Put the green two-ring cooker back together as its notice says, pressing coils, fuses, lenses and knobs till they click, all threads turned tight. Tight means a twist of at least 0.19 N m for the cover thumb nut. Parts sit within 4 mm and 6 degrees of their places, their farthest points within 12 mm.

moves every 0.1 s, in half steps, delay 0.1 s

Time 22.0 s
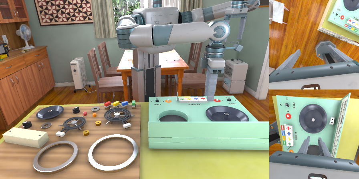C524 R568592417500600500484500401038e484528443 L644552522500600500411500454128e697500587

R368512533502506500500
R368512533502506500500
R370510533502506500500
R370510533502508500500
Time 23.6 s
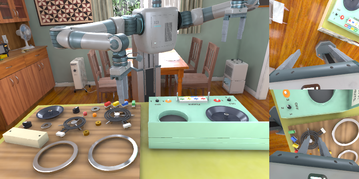C524 R477601437500600500466500406038e403527485 L643552522500600500411500454128e697500587

R370510533500508500500
R372510533500508502500
R372510533500508502500e448478594
R372510533500508502500e457482592
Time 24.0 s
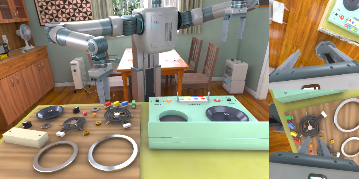C524 R454603442500600500462500408038e391522503 L643551522500600500411500454128e697500587

R372512533500508500500e460486594
R372510533500508500500e467484590
R370510533500508500500
R370510531
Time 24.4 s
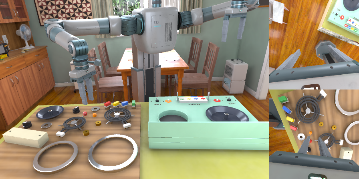C524 R431605448501600500457500410038e385519519 L643551522500600500411500454128e697500587

R372512533500506502500
R372510533500506502500
R372512533500508502500e489492559
R372514533
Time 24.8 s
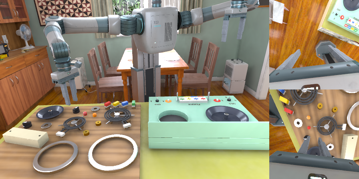C524 R408608453500600500454500411038e382516532 L643552522500600500411500454128e697500587

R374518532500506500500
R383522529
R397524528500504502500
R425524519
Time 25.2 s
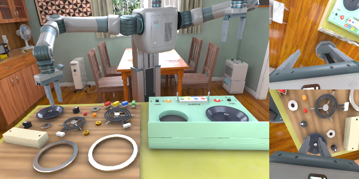C524 R386612458501600500451501413038e381515538 L643551522500600500411500454128e697500587

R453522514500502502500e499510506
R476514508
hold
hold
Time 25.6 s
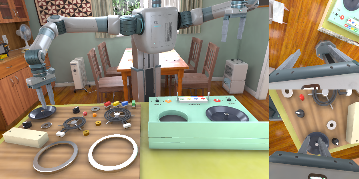C524 R378615459500600500450500413038e381517539 L643552522500600500411500454128e697500587

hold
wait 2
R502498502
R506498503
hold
